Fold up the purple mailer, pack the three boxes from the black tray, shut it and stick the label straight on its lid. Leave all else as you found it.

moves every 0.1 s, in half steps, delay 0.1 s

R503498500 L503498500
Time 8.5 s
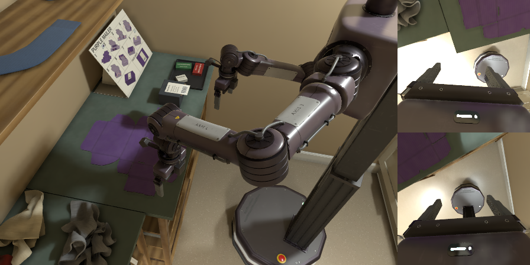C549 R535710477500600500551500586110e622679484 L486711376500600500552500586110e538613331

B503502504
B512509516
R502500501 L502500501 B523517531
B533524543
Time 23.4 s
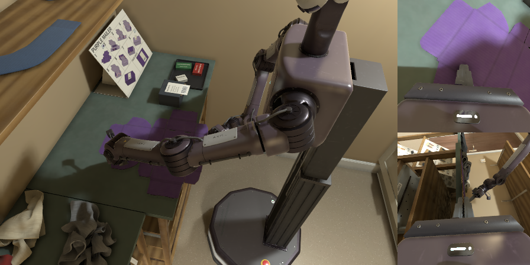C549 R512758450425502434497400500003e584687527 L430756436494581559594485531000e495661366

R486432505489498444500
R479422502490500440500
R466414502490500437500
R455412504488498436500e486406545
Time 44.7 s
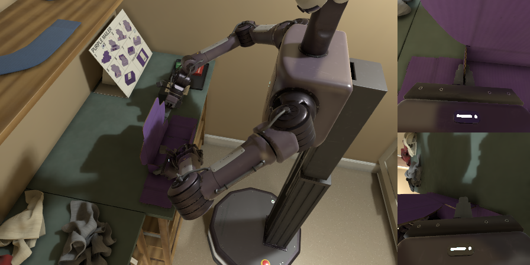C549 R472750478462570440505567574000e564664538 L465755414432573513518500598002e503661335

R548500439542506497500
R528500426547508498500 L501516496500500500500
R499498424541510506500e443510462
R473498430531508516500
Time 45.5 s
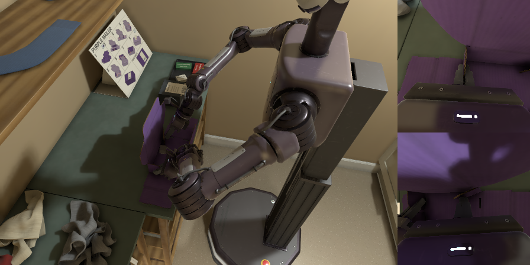C549 R471749455447582480511530595000e552669528 L465755414432573513519500598002e503661335

R513486510499498494500
R546466529494496478500e514470531
R568452543492494471500e525458544
R570444547493494472500
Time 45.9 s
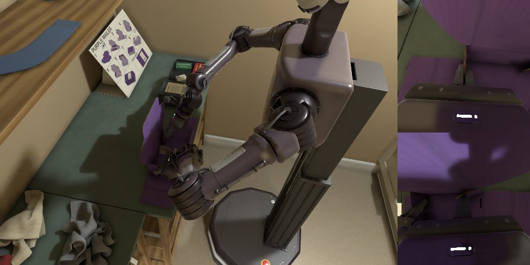C549 R477745458454586477511532594000e556664533 L465755414432573513518500598002e503661335

R582458541495496476500
R595484533496496479500
R606502529496496482500
R608508526496496482500
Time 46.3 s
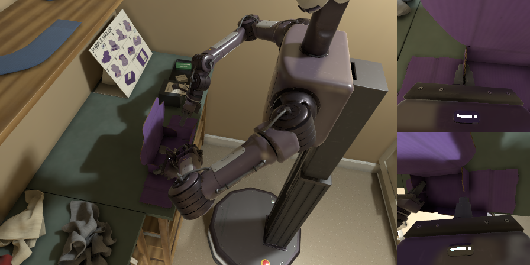C549 R496738467469591472513533593000e567658542 L465755414432573513518500598002e503661335

R584532521496498485500e544490521
R543572512497498490500e519512502
R496572509e491522488
R457536508
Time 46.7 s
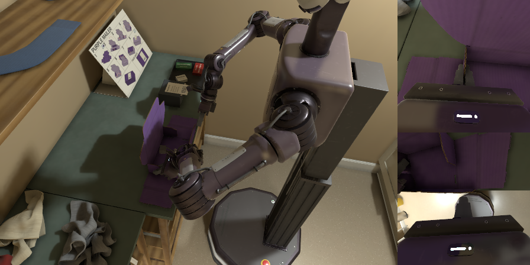C549 R510746471477592470515534593000e573658544 L465755414432573513518500598002e503661335

R431506499
R429498482
R438496463
R454496445
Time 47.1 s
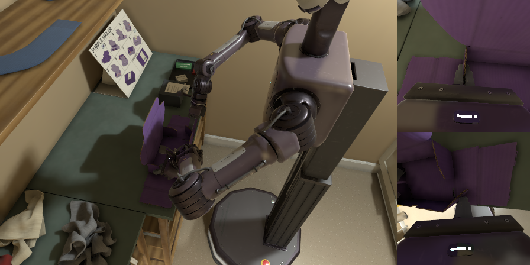C549 R496751469478593469515534593000e562663538 L465755414432573513518500598002e503661335

R476498432
R499500427
R518500433e476512475
R531500448
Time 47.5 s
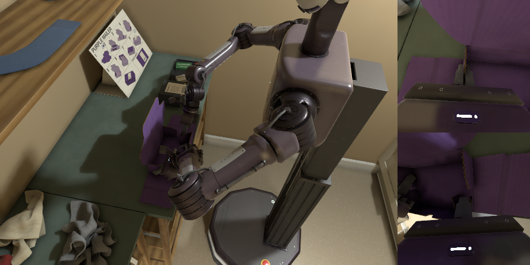C549 R492750455477593470515534593000e554666531 L465755414432573513518500598002e503661335

R528502469
R515502486
hold
hold
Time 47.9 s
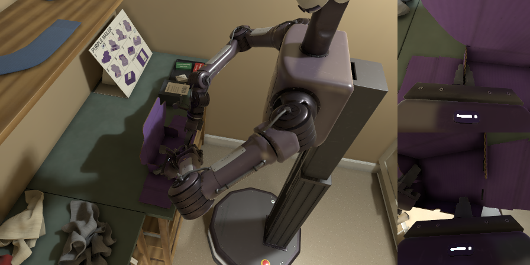C549 R496750450477592470515534593000e554667530 L465755414433573513519500598002e503660335

R486472535501504498500
R475446571498508499500
R486438592491508506500
R511446596479508512500
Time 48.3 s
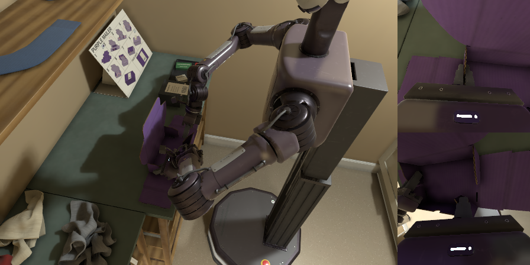C549 R493743459476592469518536592000e561662537 L465755414433573514519499598002e503660335

R528462603470510517500
R536478609464510521500e644446558
R536494612471508518500 L502516494504498501500
R535508611478504513500 L502516494508500499500
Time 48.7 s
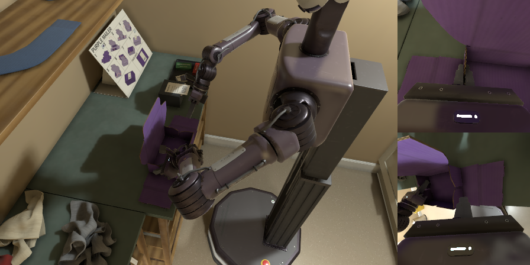C549 R499736482462579453519557580000e589651549 L465755414433573513519500598002e503660334

R529534592487502508500 L502516494511500498500
R522558571493502502500 L502516494512500497500
R511578536 L502516494512500497500
R502580504499500502500 L502516494511500498500e499498502
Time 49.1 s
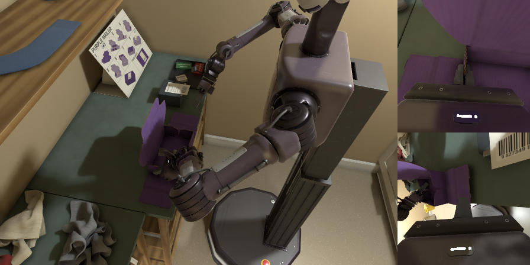C549 R505743500458573447517564574000e596649550 L465755414434573519519492598002e504659333

R494548471492500501500 Le496498505
R487502450485502504500
R476458452492508511500 L502516497494500501500
R469436462500516517524 L502516497488500503500
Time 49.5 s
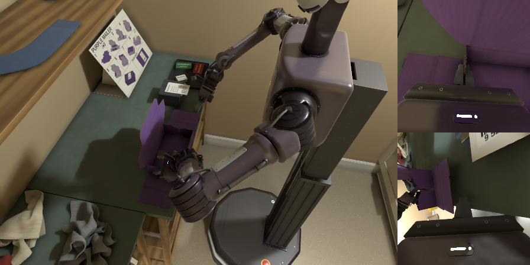C549 R503752494455568442516570569000e593655548 L465755414435572521519488597002e504658332

R459446462497516518500 L502516497485500504500
R450468453491516516540 L502516497485500504500
R445478444488518519540e478530489 L502516497490500503500
R450480433488522523540
